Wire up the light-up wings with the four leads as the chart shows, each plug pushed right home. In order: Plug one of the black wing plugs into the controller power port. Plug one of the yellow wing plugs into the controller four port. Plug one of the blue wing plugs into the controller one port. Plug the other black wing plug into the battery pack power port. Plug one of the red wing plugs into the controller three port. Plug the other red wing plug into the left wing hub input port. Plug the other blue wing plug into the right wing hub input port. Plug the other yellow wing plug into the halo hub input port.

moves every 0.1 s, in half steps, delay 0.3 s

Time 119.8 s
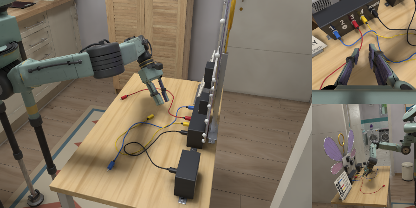C533 R509644485538578450420500440026e467574430

R451500549503558501500e493496572
R452502551503558501500e491498565
R453500553502558499500e493510553
R451502553502558499500e496520544
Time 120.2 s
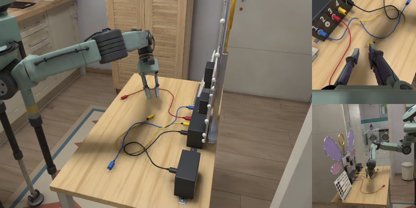C533 R499644495514578439402501478026e467572448

R449504554504558501500e494506542
R448506556504558499500e492502537
R446508559502556499500e494510532
R450514556502552499500
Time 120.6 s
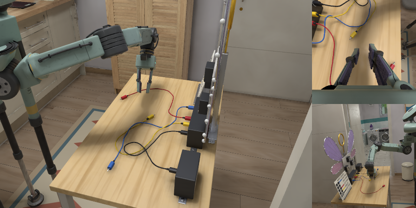C533 R490644505491579439401501515026e466574460

R456518549502544499500
R464516538502534499500
R474514528502522499500
R488508513502512499500
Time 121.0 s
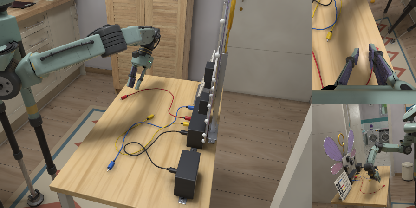C533 R478646518466580451418501558026e464576467

hold
hold
hold
R494512494
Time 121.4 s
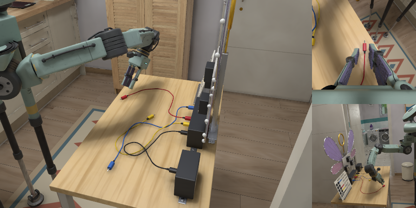C533 R472648524459581458430501571026e465578468

R485526488501498502500e503500490
R484538484
R487542486500498500500
R490536491
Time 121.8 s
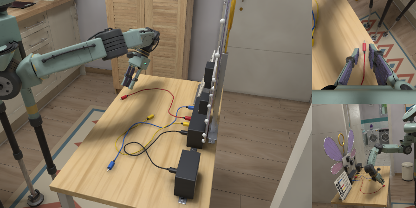C533 R472649524458581459430501572026e465579467

R495526498
R500512500
hold
hold
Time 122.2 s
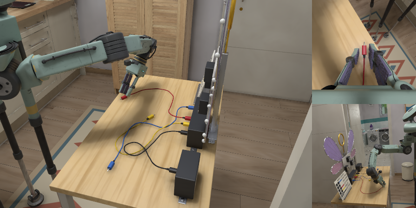C533 R468657521458581458429500571026e466581465

R500504500500500500474
hold
hold
hold
hold
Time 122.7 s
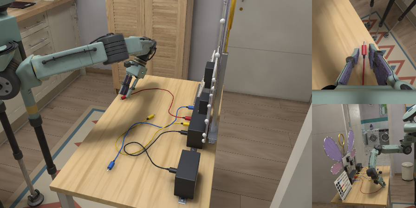C533 R468659521458581458429500571026e466582465

hold
hold
hold
hold
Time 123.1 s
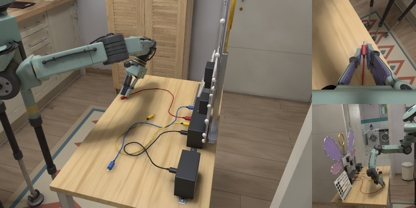C533 R468659521458581459429499571013e466582465

hold
R503484497
R505464496499496498500
R511440494500482500500e491462505
R518430490500466500500
R530432483500456500500
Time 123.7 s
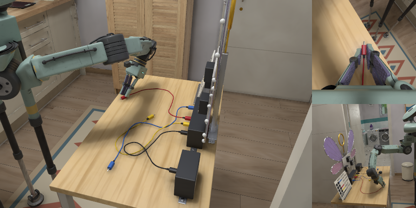C533 R468658521458581458429500571012e466582465

R539442478500452500500
R548452473498452501500e489468500
R551460470498452501500e492470494
R553468469500450500500e495472491
